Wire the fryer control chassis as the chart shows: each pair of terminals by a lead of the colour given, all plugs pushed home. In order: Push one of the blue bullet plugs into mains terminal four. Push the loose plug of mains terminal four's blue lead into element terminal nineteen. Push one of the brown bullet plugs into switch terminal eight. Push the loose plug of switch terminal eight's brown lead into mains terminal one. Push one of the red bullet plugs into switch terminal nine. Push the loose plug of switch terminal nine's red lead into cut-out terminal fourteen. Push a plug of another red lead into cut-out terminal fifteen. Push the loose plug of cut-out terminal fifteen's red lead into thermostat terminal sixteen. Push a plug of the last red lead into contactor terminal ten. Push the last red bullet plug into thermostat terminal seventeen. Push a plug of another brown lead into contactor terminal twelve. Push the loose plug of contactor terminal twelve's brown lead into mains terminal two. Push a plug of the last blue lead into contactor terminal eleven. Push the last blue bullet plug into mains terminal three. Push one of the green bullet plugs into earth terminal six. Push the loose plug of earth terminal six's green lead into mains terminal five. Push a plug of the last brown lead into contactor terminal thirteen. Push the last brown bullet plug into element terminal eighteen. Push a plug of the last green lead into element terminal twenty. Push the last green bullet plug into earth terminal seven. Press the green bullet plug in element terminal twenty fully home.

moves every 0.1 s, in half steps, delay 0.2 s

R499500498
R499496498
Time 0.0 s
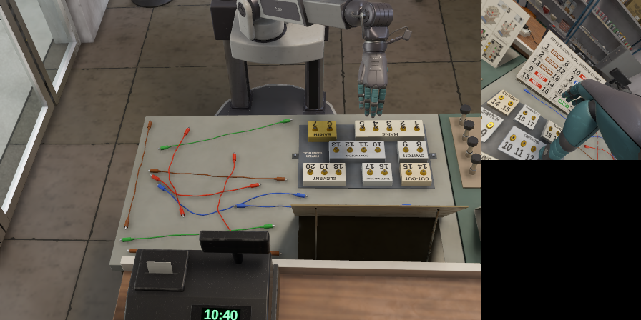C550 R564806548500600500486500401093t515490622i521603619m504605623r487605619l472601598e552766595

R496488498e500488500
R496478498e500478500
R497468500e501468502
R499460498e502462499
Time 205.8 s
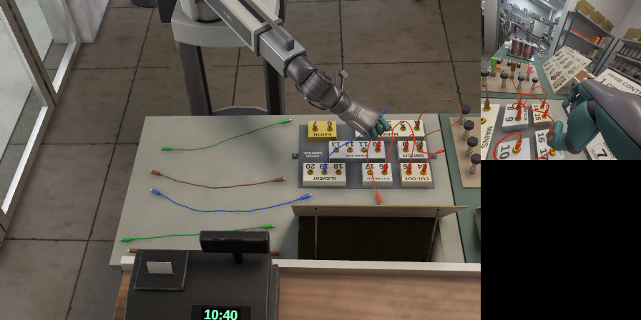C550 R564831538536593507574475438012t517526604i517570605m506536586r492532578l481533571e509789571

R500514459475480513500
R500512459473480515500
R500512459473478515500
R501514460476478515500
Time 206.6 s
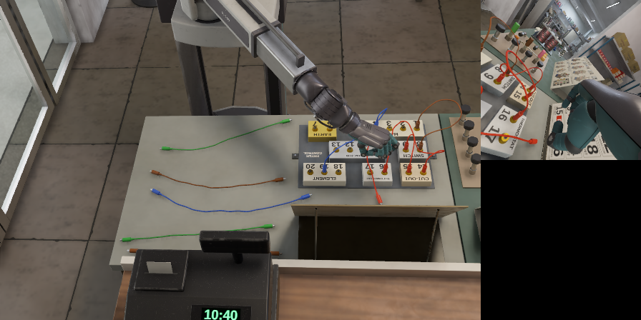C550 R564837519518596478595477477012t517526604i517570605m506536586r492532578l481533571e515791555

R499528462476478515500
R499534467477478516500
R499542477480476517500
R500550487482474515500
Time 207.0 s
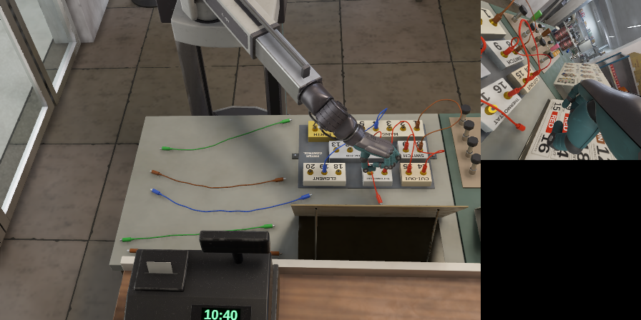C550 R564842511512593464599485495012t517526604i517570605m506536586r492532578l481533571e517795548

R501554494484476516500
R500554497486480514500
R499546498492486509500
R499538498498492507500
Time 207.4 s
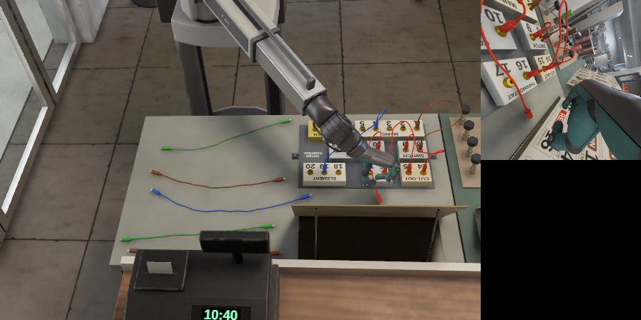C550 R565854507509588453599499517012t517526604i517570605m506536586r492532578l481533571e520802544

R499520498
hold
hold
hold
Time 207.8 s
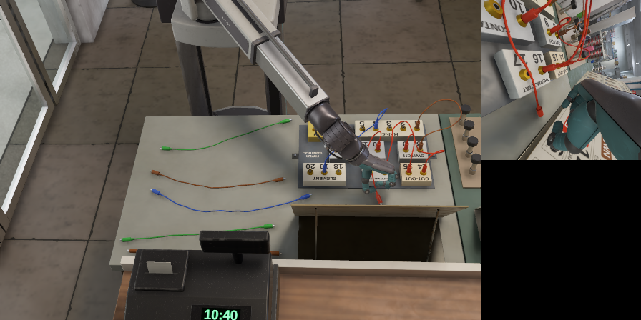C550 R565861507507587451597504522012t517526604i517570605m506536586r492532578l481533571e522809543

hold
R499512498t500501501i500498500
R499526498503500500500t500502500i500498499
R497536500506502501500t501508497i502491496m500500498r500499497l501499498
R497542500506502501500t500502500i500498500m500501501r500500499l501500500
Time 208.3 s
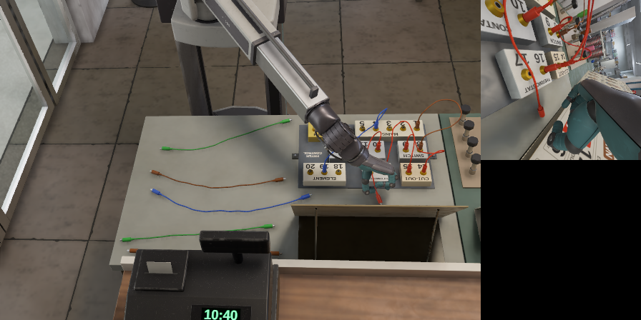C550 R565863507507587451597504522012t517526604i518569605m506536586r492532578l481533571e522809543

R499540498t500504499i500495499m500500499r500499499l501500499
R499534498t500498502i499503502m500501501r500500501l500500501
R498524501t500498501m500500501l500500501
R498514501
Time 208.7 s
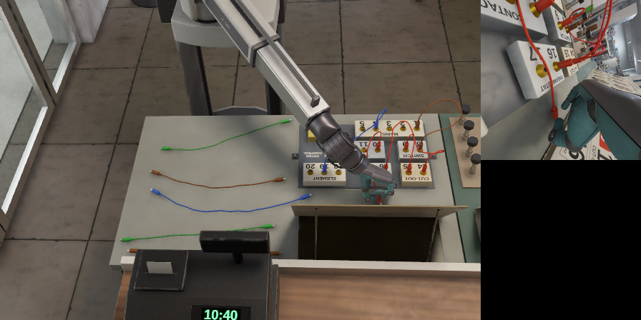C550 R565872507507588454598504521004t517531603i518564604m506536586r492531577l482532569e522817542

R499506498
R499502498
hold
hold
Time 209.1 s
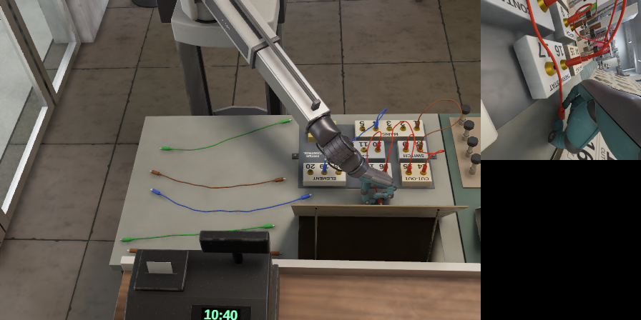C550 R565875507507588454598504521008t517529604i518567605m506536587r492531578l482532570e523820542

R499500498501500502500t500502500i500498500
Rt500505500i501495499
R497498500503500500500
R497498500504500499500i500495499
R499500498503502500500t500502500i500495499
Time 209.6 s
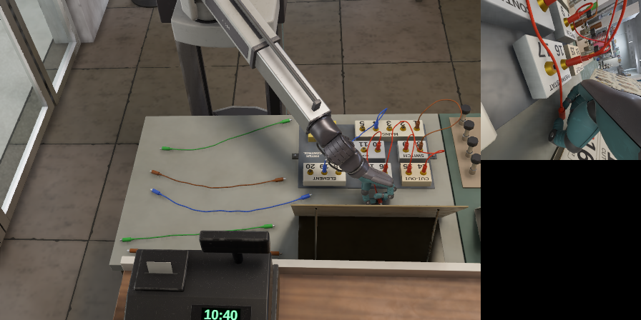C550 R565875507506589454598505521004t517531604i518564605m506536587r492531578l482532570e523820541

R499500498503502500500
R499498498503500500500t500502500i501496499
R499498498503500500500t500501499i500498499
Rt501505497i501495497m500499497r500499497l501500498
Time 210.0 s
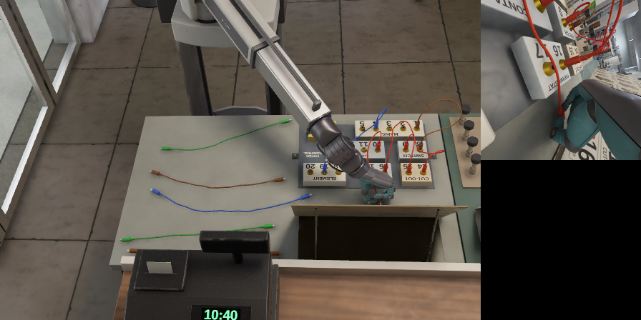C550 R565875507506590456598504521000t517534604i519559604m506536587r492531578l482532570e523820541

R497500500t501509494i502491494m500498496r500499496l502499496
Rt501509494i502491494m500498496r500499496
Rt501511495i502489494m501498496r500499496l502500496
R499496498m501498496r500499496l502500496
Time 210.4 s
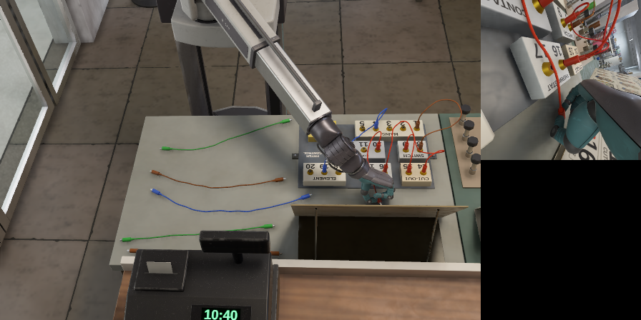C550 R565875507505590457598504521000t518536603i520558603m506535584r492530575l482531567e523819540

R497480503502500499500m500499496r500499496l501499496
R496460508502504496500t501510494m500499496r500499496l501499496
R495450509508512491500m500499496r500499496l500499496
R495448509517520489500m500499496r500499496
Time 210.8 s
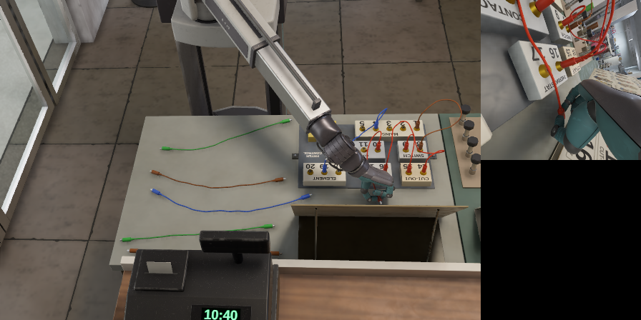C550 R565872508506590458598503520000t518536604i519557604m507533579r492529571l484530562e523818540

R495450509521522488500m500499496r500499496l500500498
R495452507523524486500
R495456507524524485500m500500497r500500497l500501499
R495458507524524485500
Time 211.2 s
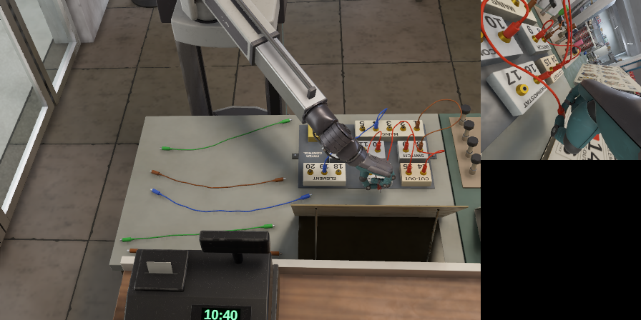C550 R564861511508594468600493505000t518536604i519558604m507531574r492528567l483530558e520809543

R495460507525524487500
R496462508525522487500m500501498r500501498
R496462508525522487500
R496462508525522487500
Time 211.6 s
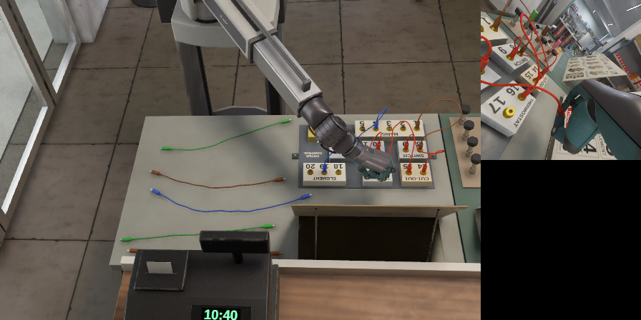C550 R564853513513598482598485487000t518536604i519558604m507532572r492528565l483531557e517803543

R495464509525522487500
R493466511525522487500
R493466514527522488500
R493468516527520488500
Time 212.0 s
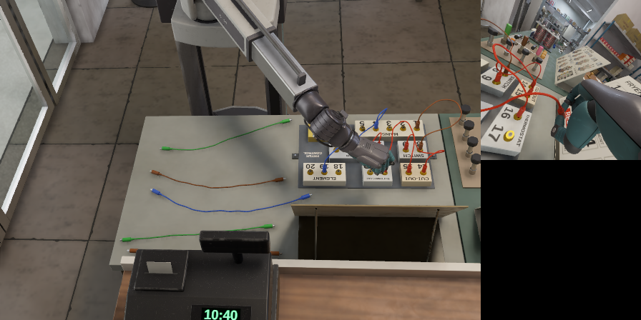C550 R563844516522598500591480464000t518536604i519558604m507532570r492529564l483531557e514797544

R492480525528518490500
R491494530529518491500
R493508529530518493500
R492522525530518493500
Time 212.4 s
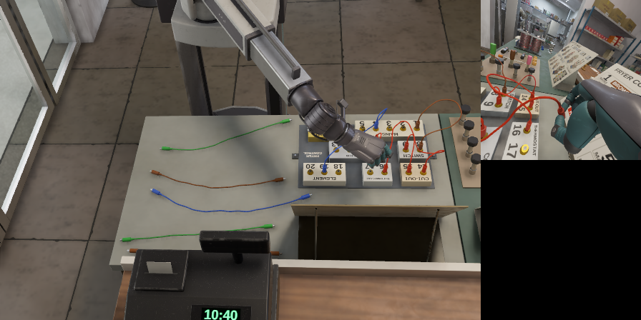C550 R562838521531594517582482446000t518536604i519558604m507533570r492529564l483531557e511794546

R493530519532518494500
R496534517533516496500
R496540514532516497500
R495544509530516499500
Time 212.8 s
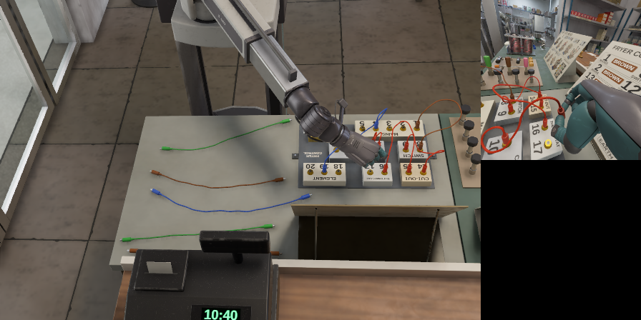C550 R562842527538587531574491434000t518536604i519558604m507533570r492529564l483531557e508798549

R495548509527514498500
R496550508521510501500
R497548505513504503500
R497538503507502502500
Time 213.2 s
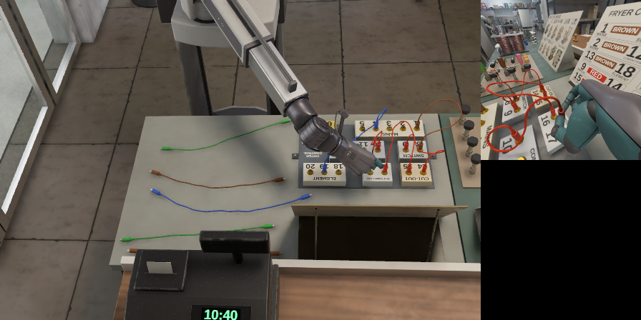C550 R561852530544577545566506425000t518536604i519558604m507533570r492529564l483531557e507808548

R497522500
hold
hold
hold
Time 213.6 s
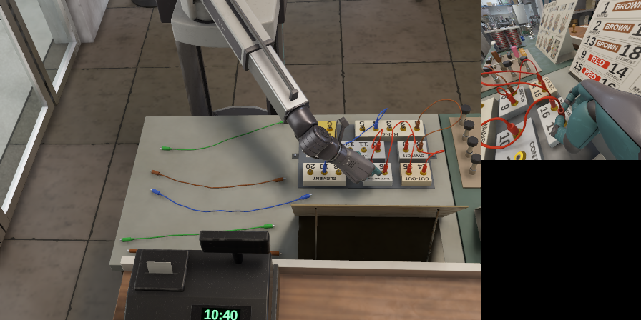C550 R561860531545575549564512424000t518536604i519558604m507533570r492529564l483531557e508815548

R500506500t502513492i503487492r499500498l501500500
R501512502500498497500i503487491
R501512502t502513491
R500510500
R497510500
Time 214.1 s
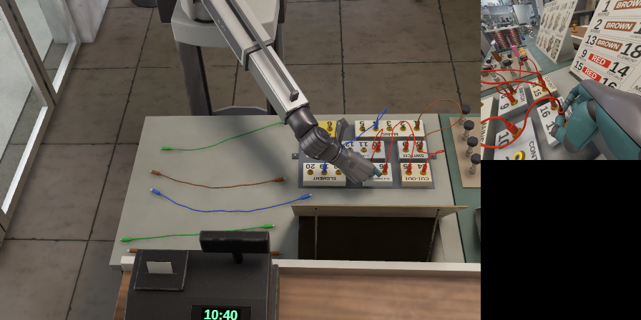C550 R561861532545575549564512424000t518536604i519557604m507533570r492529564l483531557e508816548

R497510500
hold
hold
R499504498
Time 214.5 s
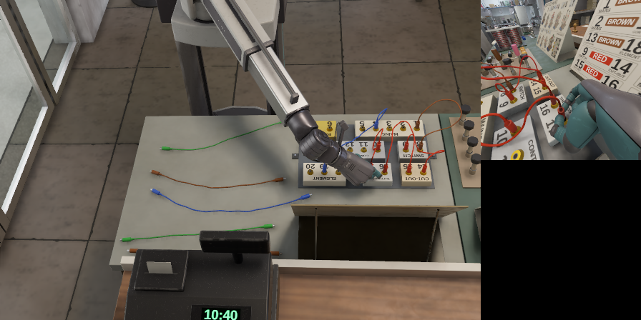C550 R562863532545574550564511424000t519536604i519557603m507533570r492528564l483531556e508818547

hold
hold
hold
R498512501t501520486i504482487
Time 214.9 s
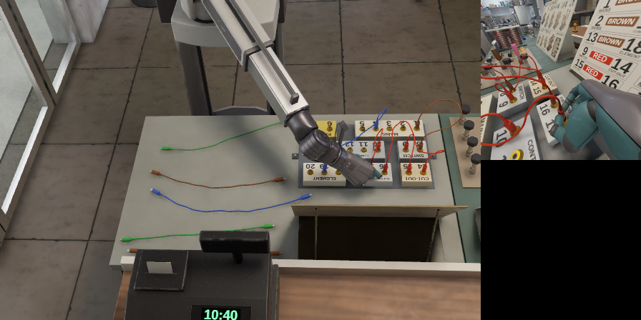C550 R562864532545574550564511424000t519536604i519557603m507533570r492528564l483531556e508818547

R498522501t501523483i505479484
R500526503i505479484
R500528503t501523483i505479483
R500524503
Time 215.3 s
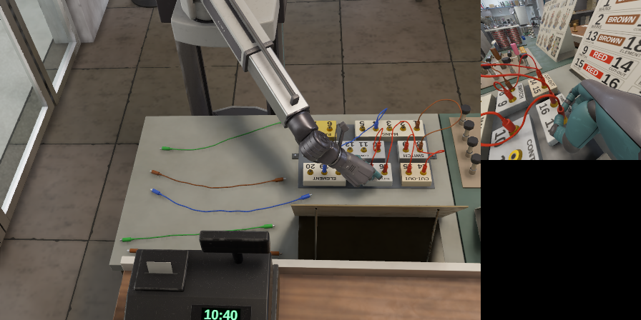C550 R562865532545574550564511424000t520536604i519557602m507533570r492528564l483531556e508819547

hold
hold
R498512504
R497504503
R498502501
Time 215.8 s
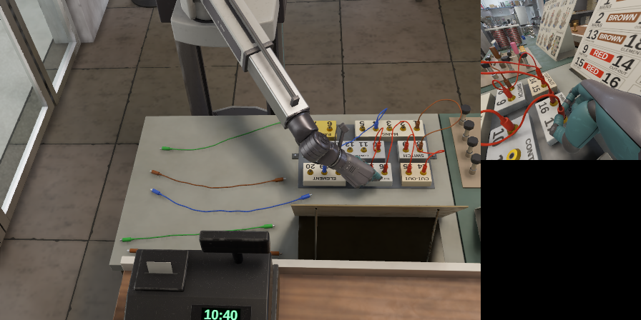C550 R562866532545574549564511424000t520537603i520557602m507533570r492528564l483531556e508821547

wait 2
R498506501t501518488i504483488r500500499
Rt500507496i501494496l500500501
Rt500499500i500501500r499500500l499500500
Rr499500500l501500500
R497504500t500499500r500500499l501500500
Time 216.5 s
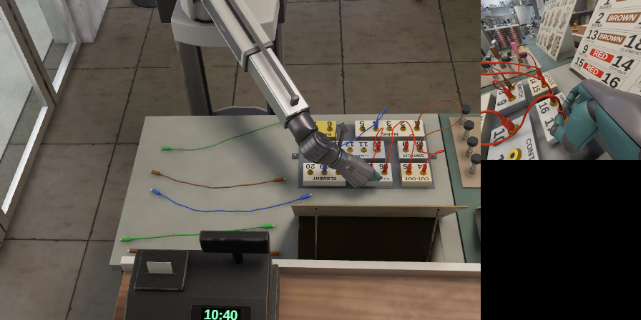C550 R562866532545574550564511424000t520537604i519558602m507533570r492528564l483531557e508820547

R497504500t500499500i500500501r501500500l501500500
Rt500497500i500502501
Rt499492501i499507502m500500504r500500503l500500502
Rt498491500i498509502m500502509r499501506l500500508
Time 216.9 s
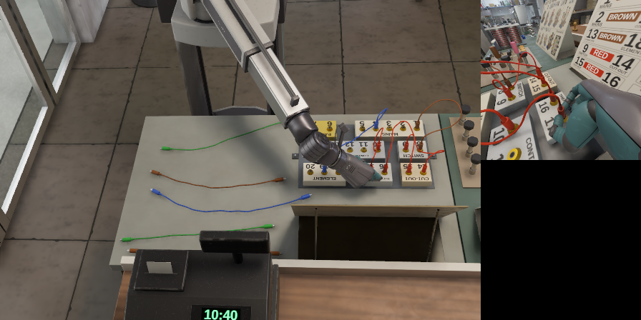C550 R562866532545574550564512424000t520535604i519559603m507533570r492528564l483531556e508820547

Rt498496500i498506502m500502509l500500506
R497496497i499502501m499503509r499502509l500501509
R490484490499502498500t499502500i500499500m499502505
R479468484496504498500m500501503r500502506
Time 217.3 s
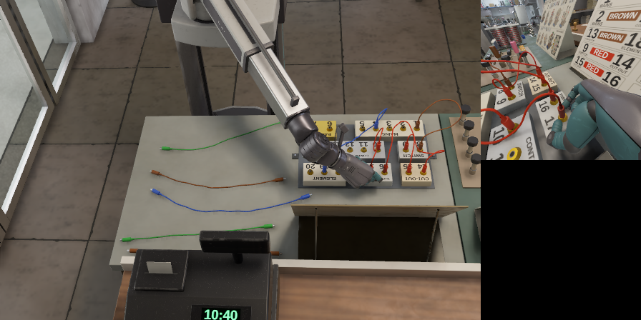C550 R562866532545574550564512424009t518527604i518568605m507534578r492529570l482530562e508821548

R476448481493506495500m500501503l500501502
R476430481492506494500l500501502
R480420485491504495500m500501503l500501503
R487412490488502495500
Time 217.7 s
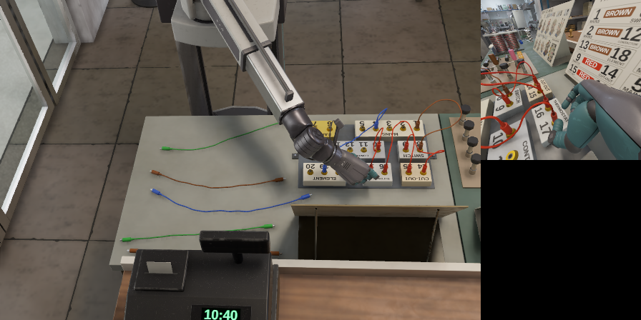C550 R558858529548575545562507422008t517529604i518567605m506536584r492531578l482532568e504815547

R492410494488500495500m500500502
R495412497489500493500
R499418498489500493500
R499426498491500495500
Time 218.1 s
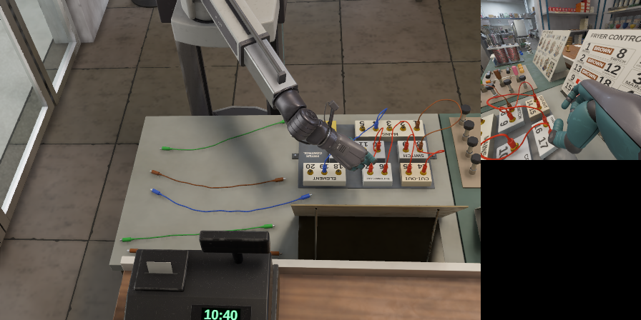C550 R556841526551577539561499421008t517529604i518567605m506536586r492532578l482532570e500800550

R499444498493500495500
R497462500495500497500
R497480500497500497500
hold
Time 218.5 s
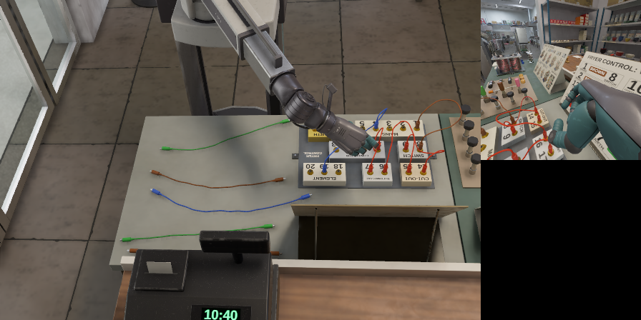C550 R556824526554577533561490421008t517529604i518567605m506536587r492532578l482532570e499788552

hold
R499500498
B499499500
B492494500
B480486500
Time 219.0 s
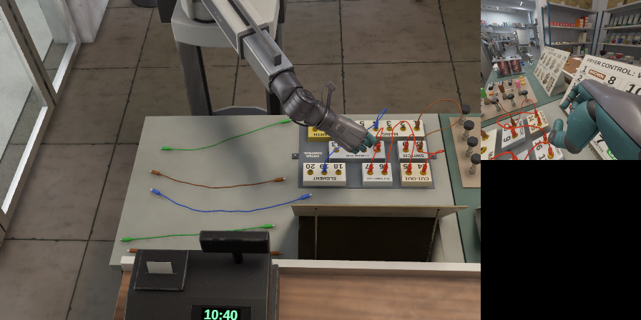C550 R556822526555577532561489421008t517529604i518567605m506536587r492532578l482532570e499787552

B469478500
B463472500
B463472500
B469478500
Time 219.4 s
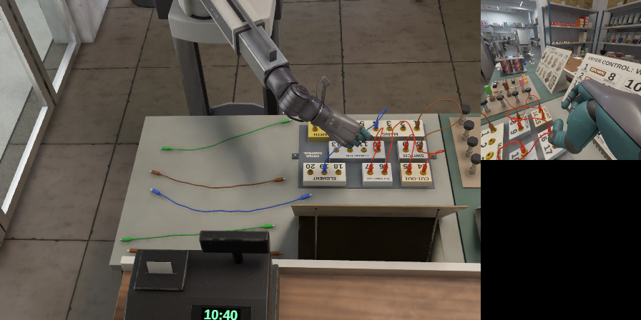C550 R551823534555577532561490421008t517529604i518567605m506536587r492532578l482532570e494786561

B480486500
hold
hold
hold
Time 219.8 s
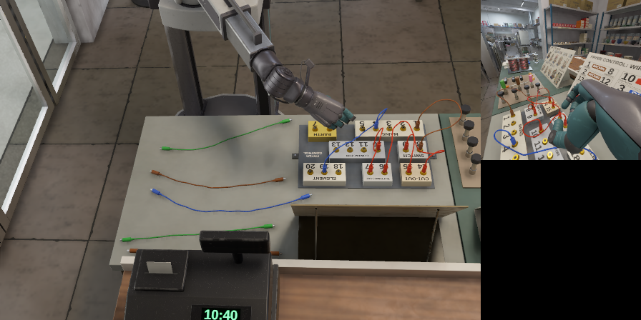C550 R543822550555577532561489421008t517529604i518567605m506536587r492532578l482532570e486787575

hold
hold
hold
hold
